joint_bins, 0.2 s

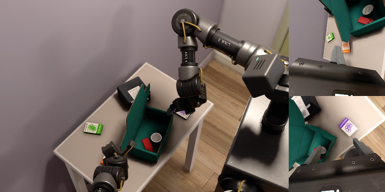R joints 93 18 -132 136 -72 -40 74, 392 -235 128, 32 -11 -94, -70 -70 -15, 100. L joints 90 34 -123 112 -11 -24 -150, 549 80 185, 44 -58 -69, -70 26 -67, 0. Torso joints 776. Base. Camera 125 661 1558, 25 -51 -82, -90 -43 -1

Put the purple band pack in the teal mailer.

128 127 128 121 127 142 150 231 128 128 128 128 128 128 128 0 128 128 128 128
